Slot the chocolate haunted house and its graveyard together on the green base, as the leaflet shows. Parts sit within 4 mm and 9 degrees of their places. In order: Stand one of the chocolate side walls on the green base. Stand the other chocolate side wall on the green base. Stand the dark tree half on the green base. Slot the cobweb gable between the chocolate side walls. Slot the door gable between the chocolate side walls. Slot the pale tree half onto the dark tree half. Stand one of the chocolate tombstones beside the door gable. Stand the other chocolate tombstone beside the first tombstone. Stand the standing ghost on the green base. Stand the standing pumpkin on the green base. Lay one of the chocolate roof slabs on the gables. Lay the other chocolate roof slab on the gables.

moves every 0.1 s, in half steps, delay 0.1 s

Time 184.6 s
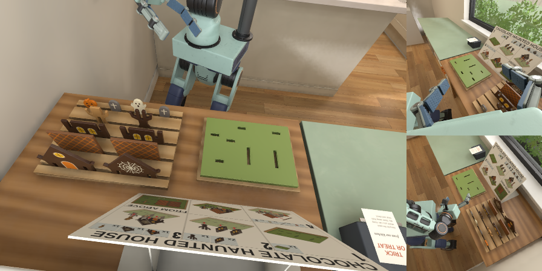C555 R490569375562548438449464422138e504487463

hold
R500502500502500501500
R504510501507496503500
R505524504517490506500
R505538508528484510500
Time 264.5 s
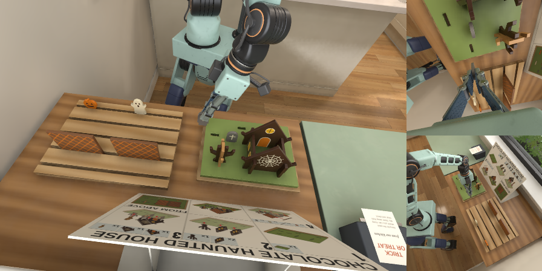C555 R512612344468595503490500401007e513496411

R543532488e509518469
R519520494
hold
hold
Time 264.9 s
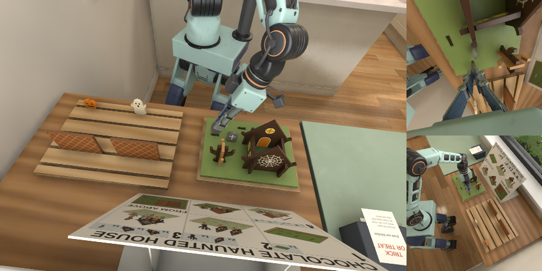C555 R518617343468595503490499401007e514499406

R500500500
hold
R500504500503500499500
R500506500
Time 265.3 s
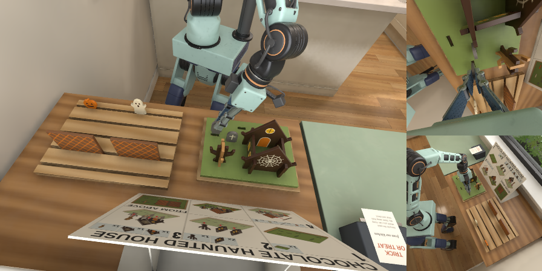C555 R518617343468595503490499401007e514499406

R500508500
R500510500
R500512500
R500512500
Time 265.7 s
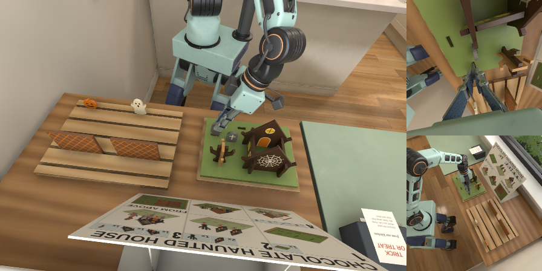C555 R518619343469595504490500401007e514499405

R500510500
R500500500
hold
hold
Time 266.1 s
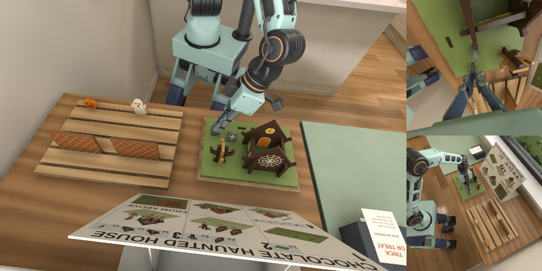C555 R518619343469595503490500401007e514500405

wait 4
R500504500
R500510500
R500514500
R500500500
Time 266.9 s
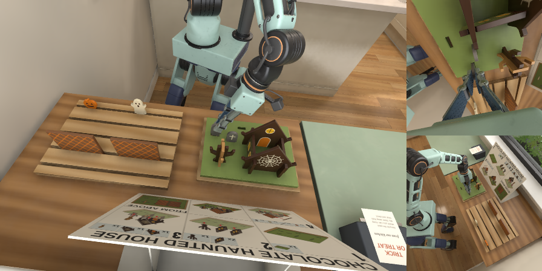C555 R518619343468595503490500401007e515500404

hold
hold
hold
hold
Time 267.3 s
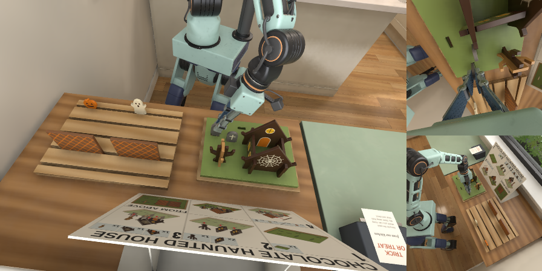C555 R518619343469595503490500401007e514500405

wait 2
R500504500
R500506500
R500508500
hold
R500506500
hold
R498506499
hold
R499506502
hold
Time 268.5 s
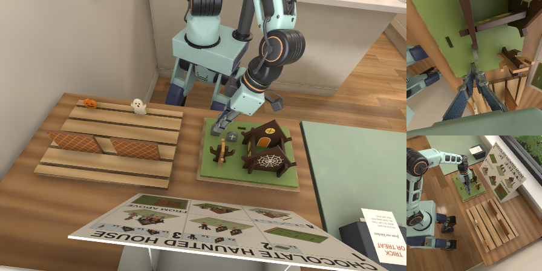C555 R518619343469595504490500401007e514500404

hold
R501506503
R502506501
R503506499
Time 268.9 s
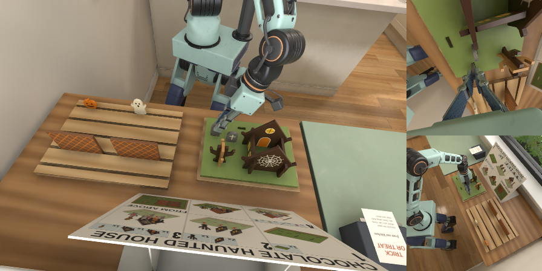C555 R518619343468595503490500401007e515500405

hold
R501508498
R501506496
R500506496
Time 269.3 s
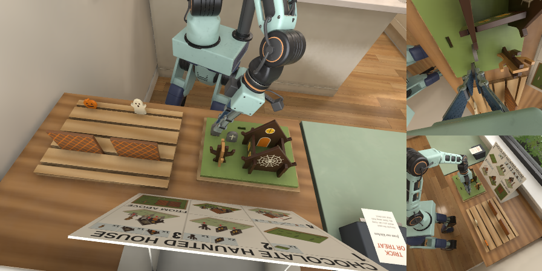C555 R518619343468595504490501401007e515500404

R499506497
R496506499
hold
hold
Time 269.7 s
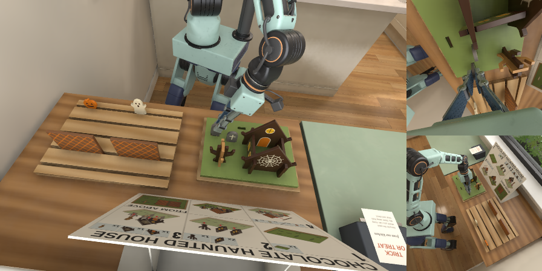C555 R518619343469595504490501401007e514500404

R496506500
R495506502
R496506505
hold
R500506504
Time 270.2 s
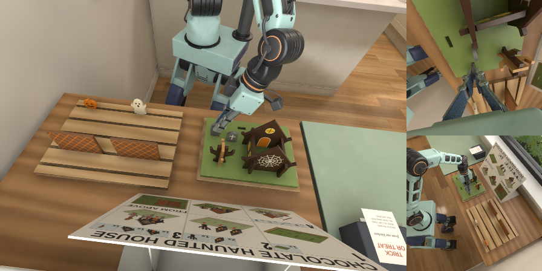C555 R518619343469595503490500400007e514499405

R502506505
hold
R505506504
R507508505
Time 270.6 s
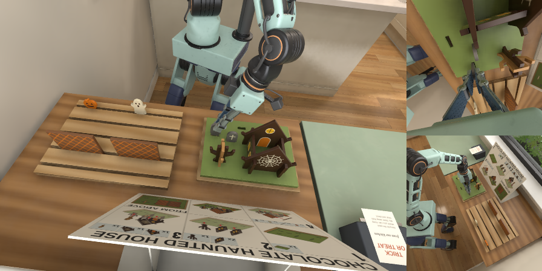C555 R518619343468595503490499400007e515499405

R507508503
R508506501
hold
R509508499
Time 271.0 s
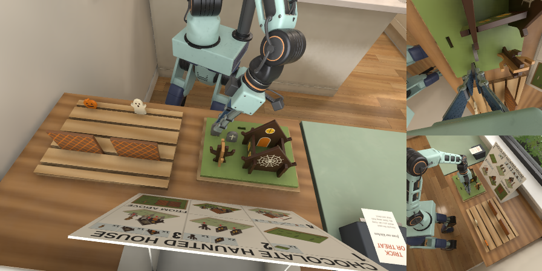C555 R519619343468595503490500401007e515500405

hold
R508506496
R508506495
R509506493
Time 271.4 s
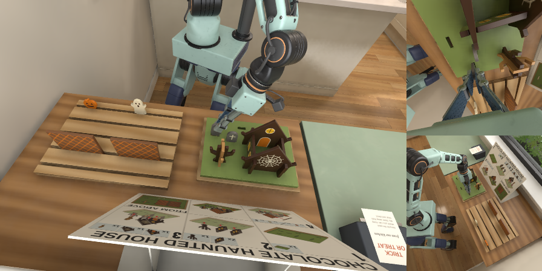C555 R519619343467594504490501401007e515500404

R507506492
R505506491
R503506491
hold
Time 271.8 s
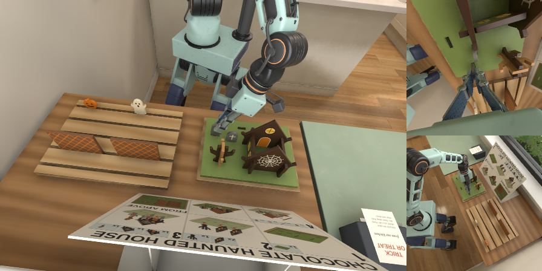C555 R519619342467594505490501401007e515501403

R504504495
R503504499
hold
hold
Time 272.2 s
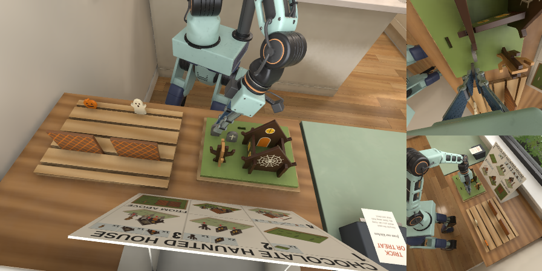C555 R518620342468595504490501401007e515500404

R503506499
hold
R500508500
hold
R503506499
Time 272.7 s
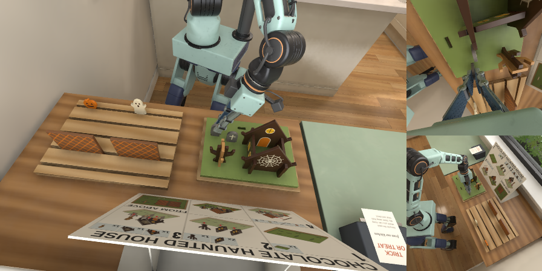C555 R518620342468595503490500401007e515500404

R501500498
R501500498
R500504500
R500506500
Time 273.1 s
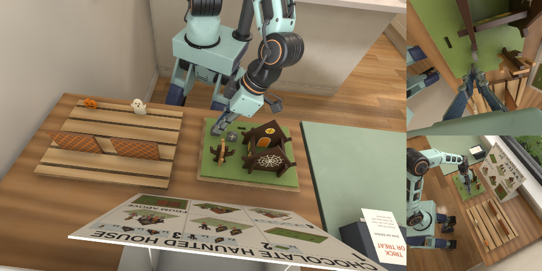C555 R518621342469595504490501401007e515500404

R501506498
R501506498
R500506500
R500506500
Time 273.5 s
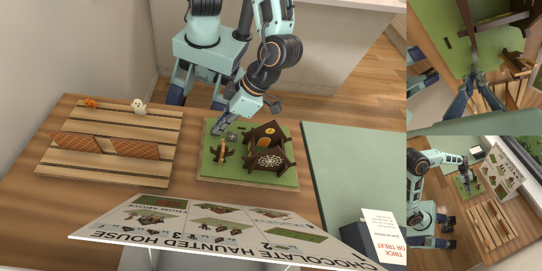C555 R518622342469595504490501401007e515501403

R500508500500500500500
hold
R500510500
hold
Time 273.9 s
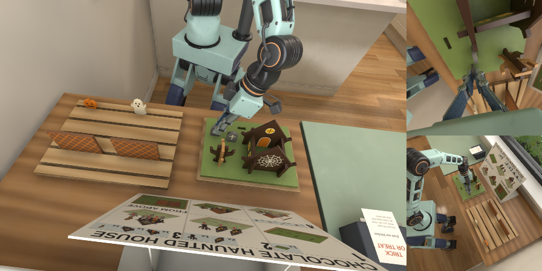C555 R518622342468595504490500401007e515501403

R500508500502502501500
hold
R499506502
R500500500
hold
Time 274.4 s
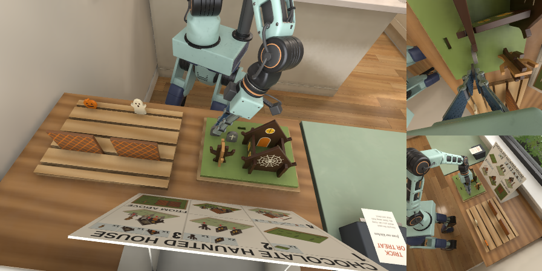C555 R518622342468595504489501401007e515501403

hold
hold
hold
R500500500500500500523
hold
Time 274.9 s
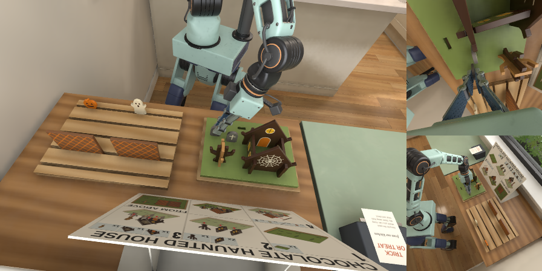C555 R518622342468595505489501401007e515501403

hold
hold
R500498500
R496474500
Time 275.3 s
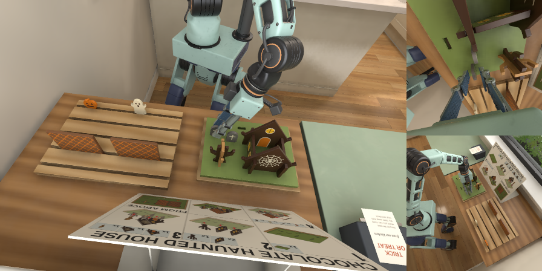C555 R518622342468595505489501401030e515501403

R486446503
R458434514
R431438525
R411454533500500500500
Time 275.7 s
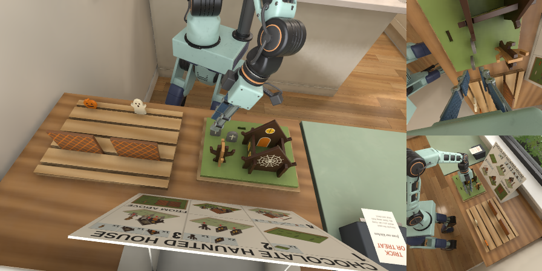C555 R514612344468595504489501401030e512497409

R404472535
R397484536498500499500
R398490534
R397494536
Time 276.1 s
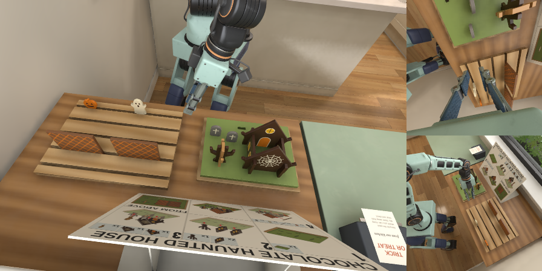C555 R493605351469595503490500401030e506491422

R399500535499498502500
R399504535
R401508536
R424518527
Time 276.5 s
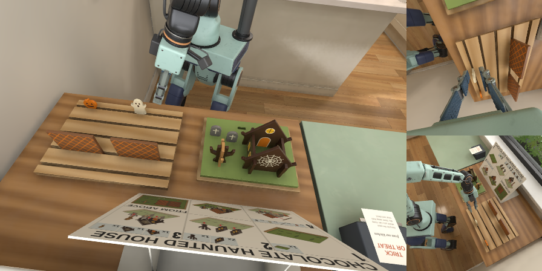C555 R470605360469595502491499400030e502489430

R449526515500500500500
R474518505
hold
hold
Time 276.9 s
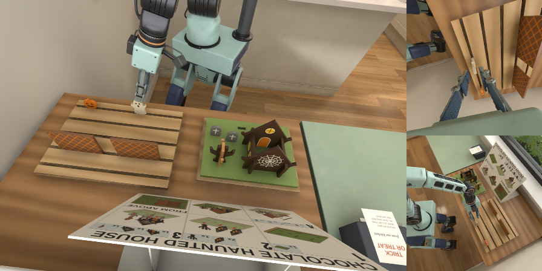C555 R458609364469595502491499400030e499489429

R502500501
R500504500
R489530500
R480558503500502500500
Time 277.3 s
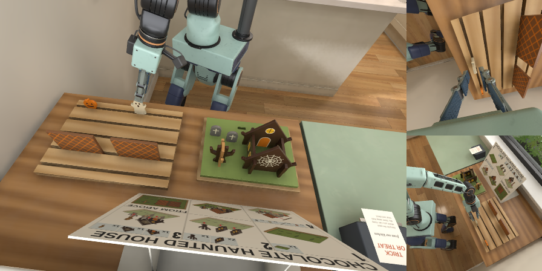C555 R458610364469595502491499400030e499490427

R482554502
R491530501
R497512501
hold
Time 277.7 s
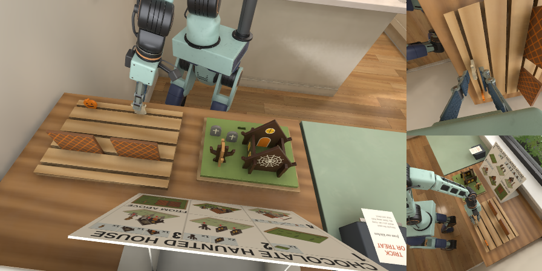C555 R454619364469595503490500401030e497492422

hold
R500498500500500500470
hold
R500500500
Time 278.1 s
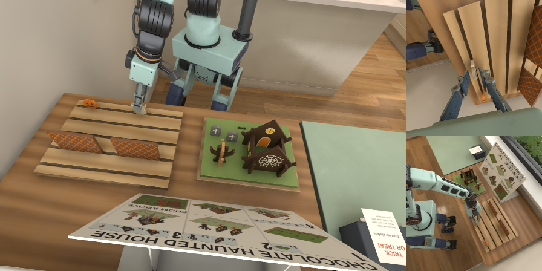C555 R454619364469595503490499401025e497492421

hold
hold
hold
hold
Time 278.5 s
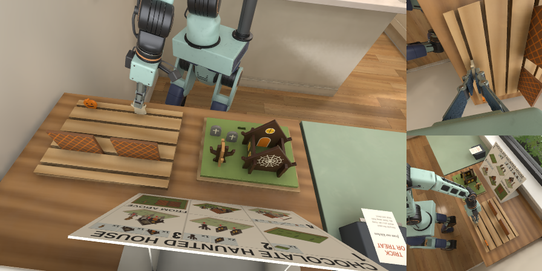C555 R454619364469595503490499401007e497492421

hold
R500476500
R507452498
R541456494
R577472488
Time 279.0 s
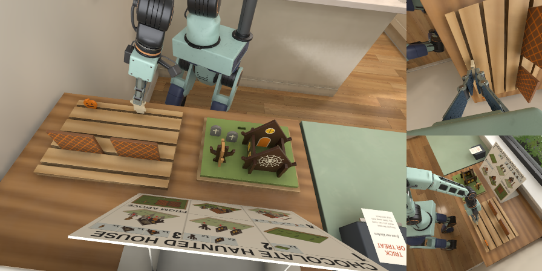C555 R455614364469595502490499401007e498490425

R600484484
R604490483
R604492483
R608494485
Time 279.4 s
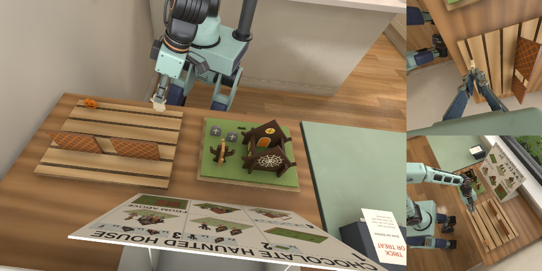C555 R478609360468595502490499401007e504489428

R610496485
R609496483
R606498484
R609498483
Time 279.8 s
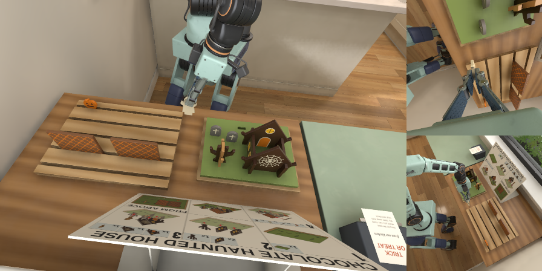C555 R502608357469595502490499401007e509491424

R607500482501500498500
R606504484
R608508485
R599512486
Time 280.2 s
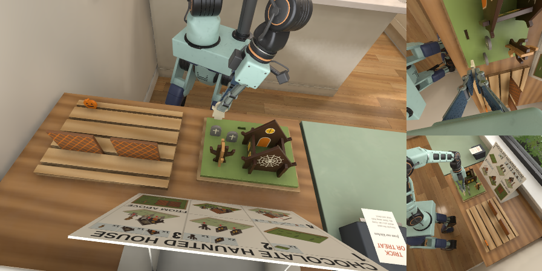C555 R526608353469595503490500401007e516495415

R575518487
R550522491
R525516496
hold
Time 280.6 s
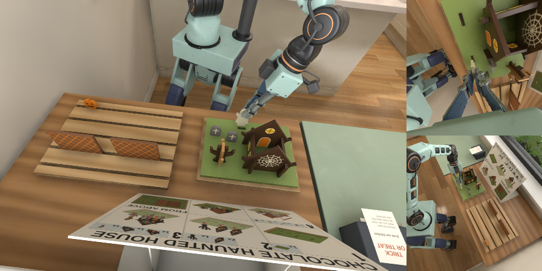C555 R540612351469595503489500401007e521498410

hold
hold
hold
R500504500
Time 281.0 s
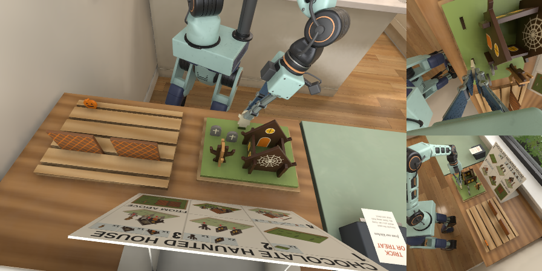C555 R541612351470595503490499401007e521498409

R498508499499500502500
R499510497
R500510500
R500512500
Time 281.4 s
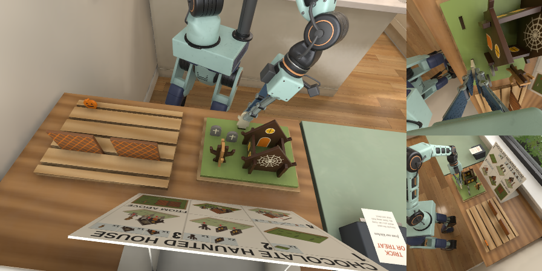C555 R541614350469595502490499401007e522499409

R500512500
R498510499
R498510499
R500512500
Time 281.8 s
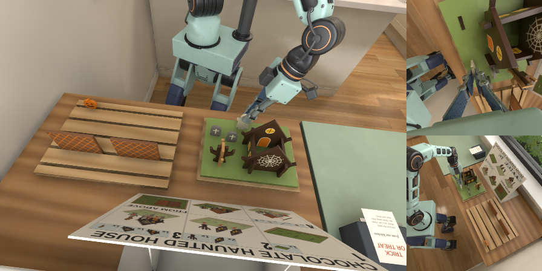C555 R541617350469595502490499401007e522499408

R500510500
hold
hold
R500500500
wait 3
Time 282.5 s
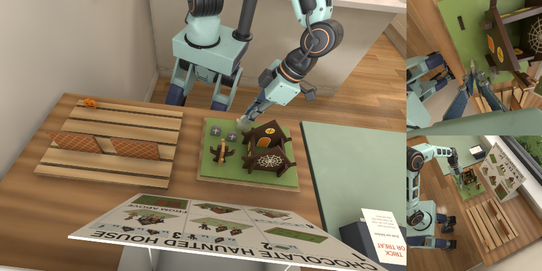C555 R541618350469595502490499401007e523500407

R500500500500500500523
hold
hold
hold
hold
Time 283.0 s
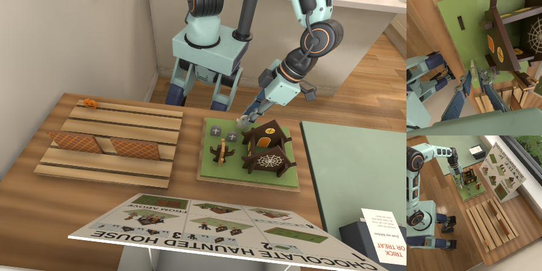C555 R541618350469595502490499401026e523500407

hold
R498492499
R489468502
R471446504
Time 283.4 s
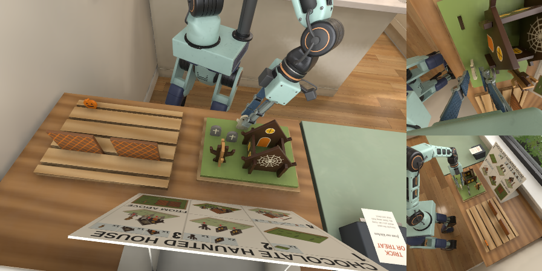C555 R541616350469595502490499401030e522500407

R441440508
R417450512
R401466512
R395478512
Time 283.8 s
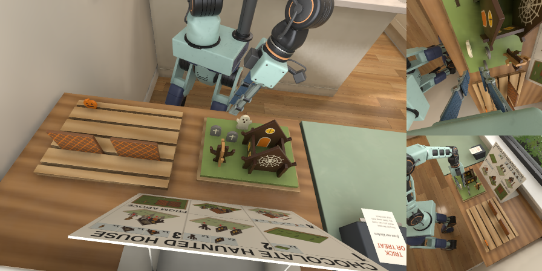C555 R526605352469595502490499401030e516494417

R394488514
R392492515
R393498513
R394502514
